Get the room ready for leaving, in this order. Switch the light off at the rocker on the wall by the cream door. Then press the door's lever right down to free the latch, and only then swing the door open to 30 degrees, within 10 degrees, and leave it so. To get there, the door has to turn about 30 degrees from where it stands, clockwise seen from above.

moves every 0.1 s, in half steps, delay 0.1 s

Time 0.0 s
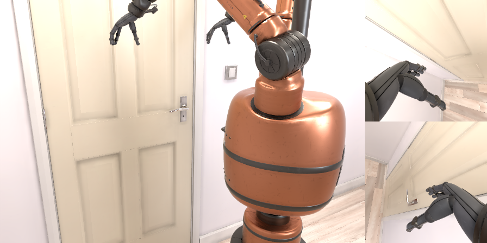C517 R545514628500600499404500527081t513490603i518589604m503590605r489590602e606437564 L448513560501600500596499472081t513510603i518411604m503411605r489410602e523457495

hold
R501500502
R506506510501506497500
R512518525501514497500
R522530543502522495500
R530540559505530491500
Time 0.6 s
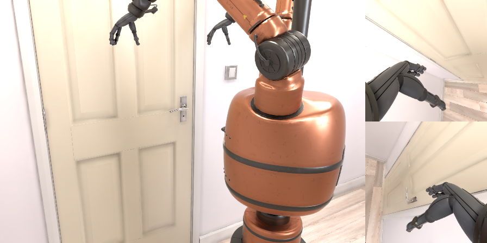C517 R547517632502600500406502534081t513490603i518589604m503590605r489590602e604437567 L448513560501600500596499472081t513510603i518411604m503411605r489410602e523457495

R540550572507538491500
R551558583511544491500
R563564591515548490500
R572566596518548491500 L502498499
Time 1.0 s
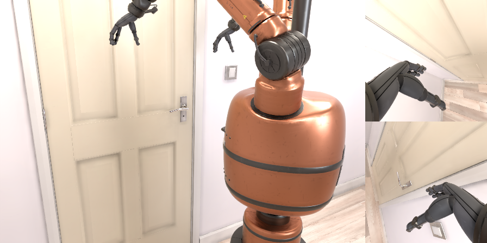C517 R557529649510599505420505560081t513490603i518589604m503590605r489590602e600440577 L448513560501600500596499472081t513510603i518411604m503411605r489410602e523457495

R576566596523548493500
R580564595530546494500
R580558590533542497500e469536562
R579552582537534500500e469542562
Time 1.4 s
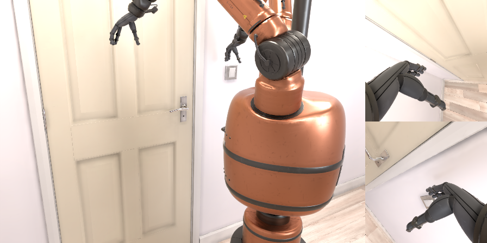C517 R571542668517597515443497582081t513490603i518589604m503590605r489590602e597445587 L448512560501600500596499472081t513510603i518411604m503411605r489410602e523457495

R568548572539526506500e471546561
R555542562539516510500e472550559
R543534547536506514500e472554554
R529530534531498518500e473554550
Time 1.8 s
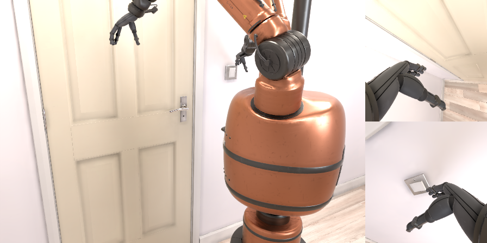C517 R588553686517590540462468587081t513490603i518589604m503590605r489590602e589458603 L448513560501600500596499472081t513510603i518411604m503411605r489410602e523457495

R515530520527492519500e476554547
R503528507522486521500e478554541
R497526497514482524500e480552536
R491524489508480525500e484548530
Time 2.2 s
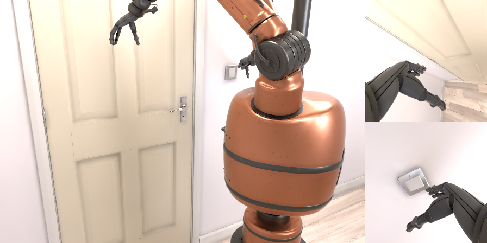C517 R589560690500583556463448577081t513490603i518589604m503590605r489590602e584470613 L448513560501600500596499472081t513510603i518411604m503411605r489410602e523457495

R488522481505480522500e486544525
R489518479501480519500e487540521
R489514479499482518500e489532515
R491512482497488514500e494524511
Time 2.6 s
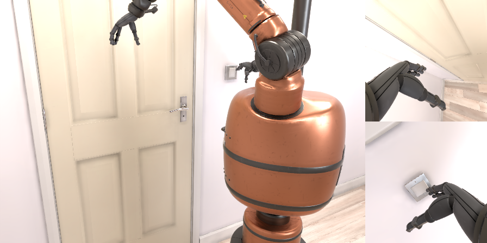C517 R586564686478580556461440570081t513490603i518589604m503590605r489590602e582478617 L448513560501600500596499472081t513510603i518411604m503411605r489410602e523457495

R495508487497492510500e497516508
hold
hold
R499500498
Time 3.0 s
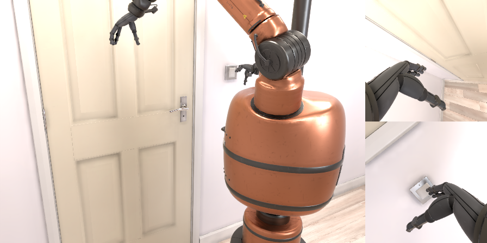C517 R585565684470579554462438569081t513490603i518589604m503590605r489590602e581480618 L448512560501600500596499472081t513510603i518411604m503411605r489410602e523457495

hold
hold
R489498522
R481498542500498500500
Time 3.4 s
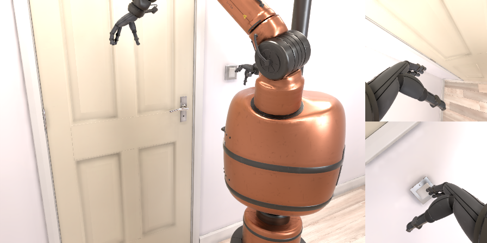C517 R585566684470579554462439569081t513490603i518589604m503590605r489590602e581481618 L448513560501600500596499472081t513510603i518411604m503411605r489410602e523457495

R479500543
R484500535
R488498522
R491498515
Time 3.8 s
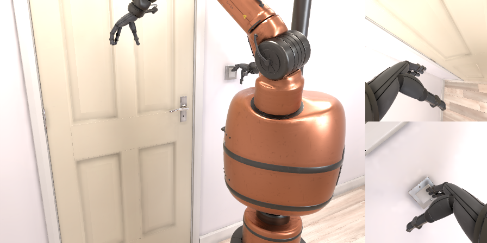C517 R580566693470579553461439569081t513490603i518589604m503589605r489590602e580483619 L448513560501600500596499472081t513510603i518411604m503411605r489410602e523457495

R494498511
R492500512m500502500
Rm500503500
Ri500503499m500504500
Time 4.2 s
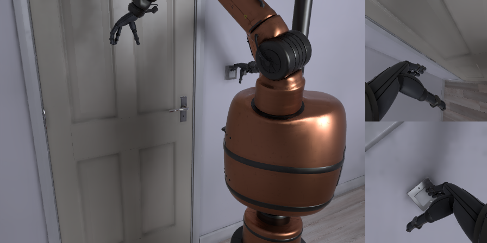C517 R580565694470578554461438568081t513490603i518586605m504586606r490589602e580483619 L448512559501600500596499472081t513510603i518411604m503411605r489410602e523457495

Ri500504498m500505499
Ri499505498m500506499
R491504506t500505501i499497500m500497499r500495500 L498502501
R483510485495500498500t500511501i500490500m500489500r500489500 L502502480
R473516459492500497500t500513501m500489500r500489500 L508500456
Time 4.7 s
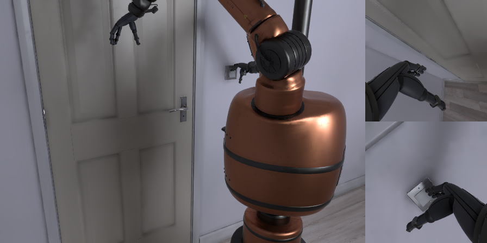C517 R579565694470578554461438568079t513492604i517584606m503585605r490586602e579483619 L448513559501600500596499472081t513510603i518411604m503411605r489410602e524456493

R466514432492500497500t500512500i500493499m500488500r500489500 L513498430
R460512417492500497500t500510500i500493499m500495500r500491500 L517498413
R449514417491500495500t500505500i500496500m500495500r500496500e464474476 L519498408
R441518425491500493500t500503500i500496500r500497500 L518500413
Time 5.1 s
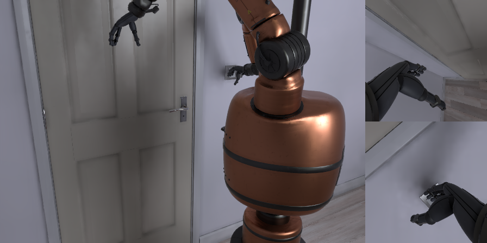C517 R571569679472582549460443572053t513507605i518572605m504572605r490572602e573477615 L451512543500600500596500472081t513510603i518411604m503411605r489410602e529447480

R434516434491500495500t500508500i500498500m500497500 L515500414
R428516439490500496500t499500500i500500499m500499500 L515500414
R423516443489500494500t500499500i500499500 L514500412
R418514447489500494500 L515500410
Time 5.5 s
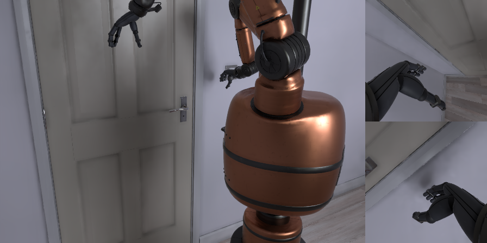C517 R556573664476587543458450576046t512511605i518570605m504569605r490571602e565473609 L454513524500600500596500472081t513510603i518411604m503411605r489410602e535442466

R415516455491500495500t500499500 L514500412
R410518463491500495500 L512498413
R410520470490500496500 L513500415
R409522472490500496500 L514500412
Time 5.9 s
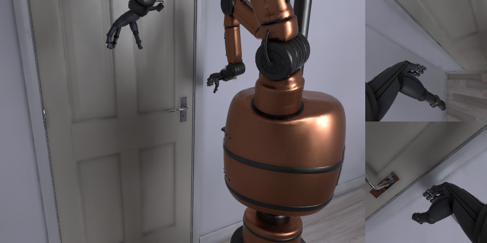C517 R537577655480591537456458579048t512509605i518569605m504569605r490571602e555472602 L457513505500600500596500472081t513510603i518411604m503411605r489410602e541440453

R410524474491500495500 L514500412
R408526477491500495500 L514498412
R409530479491500495500e446524468 L514498412
R410534481491500495500e445530466 L514500412
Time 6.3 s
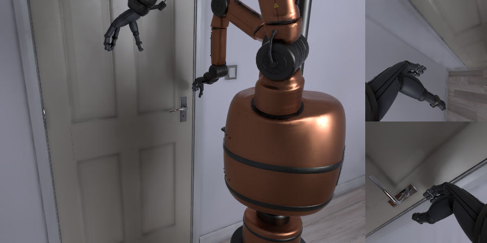C517 R517583649483594530454465582048t512509605i518569605m504569605r490571602e543476596 L460513485500600500596500472081t513510603i518411604m503411605r489410602e549439443

R413538482491500495500e449536469 L514500412
R417540482492500497500e453540474 L514500417
R434534486492500497500e463536478 L511500433
R453526491 L508500451
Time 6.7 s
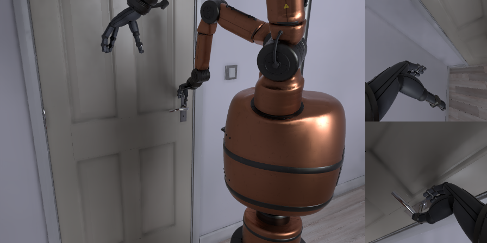C517 R498591645486596524453472584048t512509605i518569605m504569605r490571602e533484590 L463513467500600500596500472081t513510603i518411604m503411605r489410602e555440436

R477514496 L505498474
hold
hold
hold
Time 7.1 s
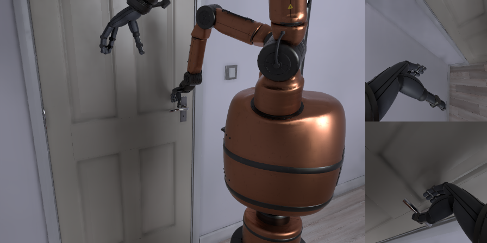C517 R494594644487596523453474584048t512509605i518569605m504569605r490571602e531486589 L463513462501600500596500472081t513510603i518411604m503411605r489410602e557440435

hold
hold
R498520501
R495540504t500505500i500494500m500494500r500494500
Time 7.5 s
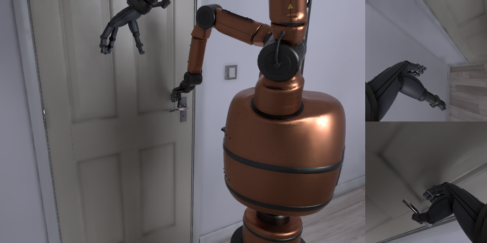C517 R494595644487596523453474584048t512509605i518569605m504569605r490571602e531486589 L463513462501600500596499472081t513510603i518411604m503411605r489410602e556440435

R493556509t500512500i500488500m500488500r500488500
R490562513i500489500m500488500r500488500
R491566515t500504500i500494500m500494500r500494500
R493564514t500504500i500497500m500497500r500497500
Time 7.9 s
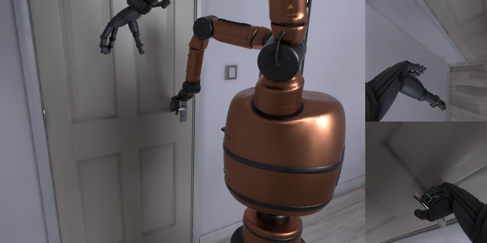C517 R492609647487597523453474584026t513519605i518558606m504558606r490559603e528501591 L463513462501600500596499472081t513510603i518411604m503411605r489410602e556440435

R495562513501498497500t500503499i500497499m500498499
R496558512503498492500t501511497i500493498m500496498
R503546512508500484500t500501500i500501500m499500500
R512534508514502475500i500502501m500501501
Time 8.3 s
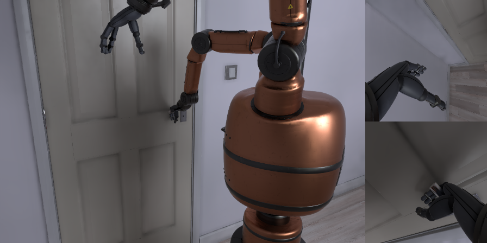C517 R491622650494596526451475583016t513526603i518553604m503555604r490558603e526515590 L463513462501600500596500472081t513510603i518411604m503411605r489410602e556440435

R516528507518500471500
R518526508518500469500
R521526509518500469500
R522526511518500471500
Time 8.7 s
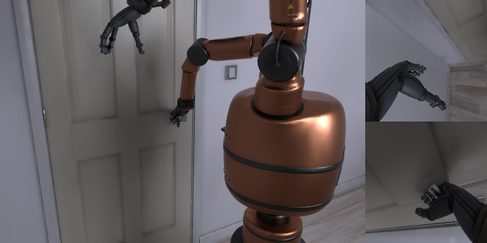C517 R496627652515591538445476580022t512522605i518556606m504556606r490558603e521525579 L463513462501600500596500472081t513510603i518411604m503411605r489410602e556440435

R524524512518500471500
R524522512516500470500
R524518512514500475500
R521512509510502483500
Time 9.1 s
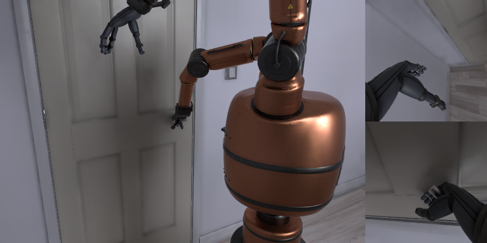C517 R500630655531582547440478577022t512522605i518556606m504556606r490558603e520533574 L463513462501600500596499472081t513510603i518411604m503411605r489410602e556440435

R515508505505502491500
R510506503
hold
R508506503500500500500
hold
R510506498500502500500
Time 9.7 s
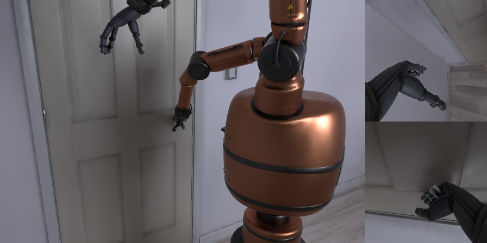C517 R502631655537578550439479577022t512522605i518556606m504556606r490558603e521536574 L463513462501600500596499472081t513510603i518411604m503411605r489410602e556440435

R513506490
R519508477501504502500
R523506467501508502500
R526506453497510503500e486492465
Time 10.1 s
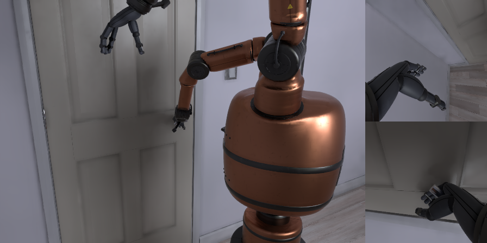C517 R503631652538578550441479578022t512522605i518556606m504556606r490558603e519534571 L463513462501600500596499472081t513510603i518411604m503411605r489410602e556440435

R526504442496510506500
R525502429496514510500
R524500417496516512500
R523496408497516514500
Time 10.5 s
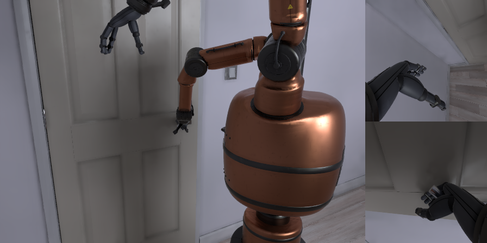C517 R508631638538582544449479584022t512522605i518556606m504556606r490558603e516529562 L463513462501600500596499472081t513510603i518411604m503411605r489410602e556440435

R520496401495516515500
R517496398497518514500
R515494394496518512500e493470440
R513494393496518512500
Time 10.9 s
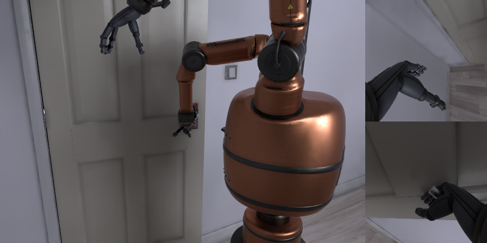C517 R511629617534586537462477590022t512522605i518556606m504556606r490558603e513522550 L463513462501600500596499472081t513510603i518411604m503411605r489410602e556440435

R508494393497520514500
R503494395497520514500
R500492399497518514500
R496492406499516513500
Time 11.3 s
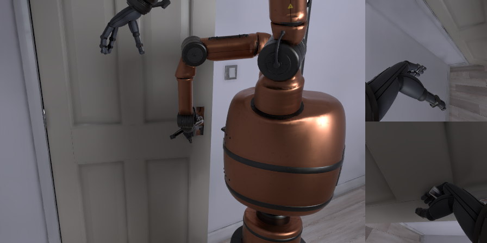C517 R512628594530590530477476594022t512522605i518556606m504556606r490558603e513516540 L463513462501600500596499472081t513510603i518411604m503411605r489410602e556440435

R495492413499514513500e505484459
R493490425499514513500e505484464
R493490434499512513500e505486470
R491490445500510515500e506484472
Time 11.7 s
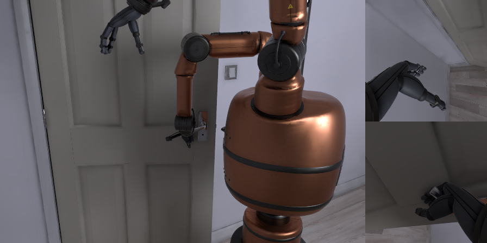C517 R510626578525593527488475596022t512522605i518556606m504556606r490558603e514514534 L463513462501600500596499472081t513510603i518411604m503411605r489410602e556439436

R490488459500508515500t500495500i500505500m500505500r500505500e506488472
R491488471499506513500t500493500i500507500m500507500r500506500e505486476
R493488483501504513500m500509500e504490483
R496492495501502508500m500509500e502490495
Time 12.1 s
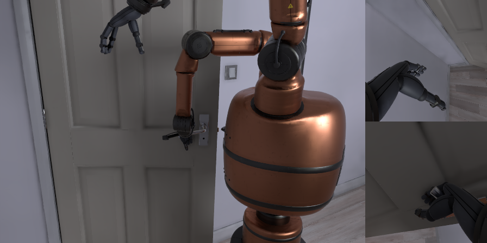C517 R508624568516595526497475597031t512517605i518561606m504559605r490562603e515511527 L463512462501600500596500472081t513510603i518411604m503411605r489410602e556439436

hold
Rm500505500
hold
R499496498500500504500t500495500i500505500m500508499r500506500
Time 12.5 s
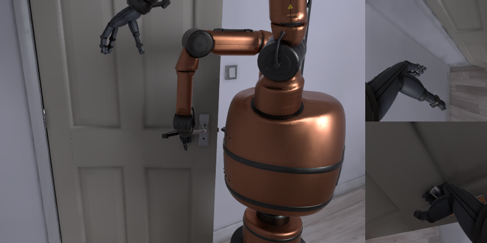C517 R507623568514596525499475597036t512515605i518563606m504565605r490564603e515510528 L463512462501600500596500472081t513510603i518411604m503411605r489410602e556440435

R494478496502500514500t500492500i500508500m499512499r500509500
R491456493503500523500m499512499
R493436488500500517500m500510499
R499422481499500509500m500502500
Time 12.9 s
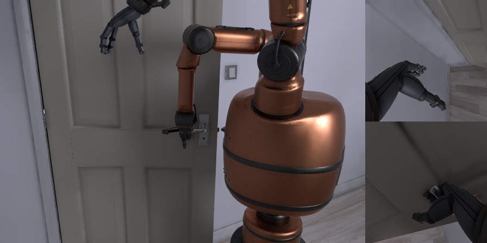C517 R505617567503597526501474597052t512508605i518570606m503576604r490572603e517501523 L463513462501600500596499472081t513510603i518411604m503411605r489410602e556440435

R499414477m501496501
R500412474t500493500i500507500m500500501r500506500e527420493
R500416459
R500426442
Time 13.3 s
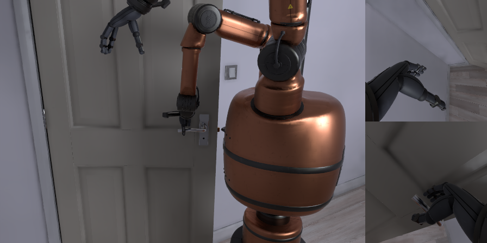C517 R505598561500597526502474597059t512504605i518575606m503576605r490575603e523483522 L463513462501600500596499472081t513510603i518411604m503411605r489410602e556440435

R500444435
R498464438
R499482461
R501496487
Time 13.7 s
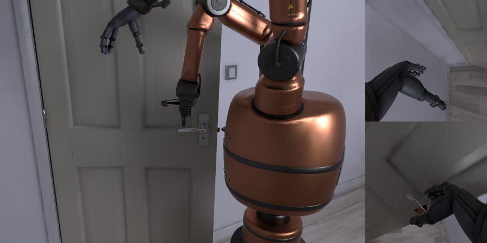C517 R505587548500597526502474597064t512501605i518578606m503578605r490578603e528476519 L463513462501600500596499472081t513510603i518411604m503411605r489410602e556440435

R500500500
hold
hold
hold
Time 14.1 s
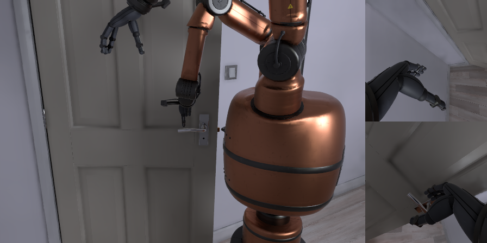C517 R505587547500597526502474597064t512501605i518578606m503578605r490578603e528477519 L463513462501600500596499472081t513510603i518411604m503411605r489410602e556440435

hold
hold
hold
hold
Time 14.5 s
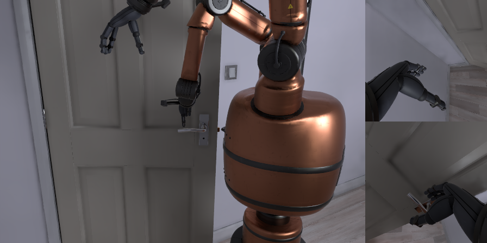C517 R505587547500597526502474597064t512501605i518578606m503578605r490578603e528477519 L463513462501600500596499472081t513510603i518411604m503411605r489410602e556440435

hold
hold
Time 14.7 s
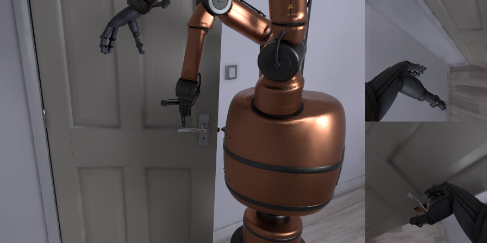C517 R505587547500597526502474597064t512501605i518578606m503578605r490578603e528477519 L463513462501600500596499472081t513510603i518411604m503411605r489410602e556440435

hold
hold
hold
hold
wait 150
done
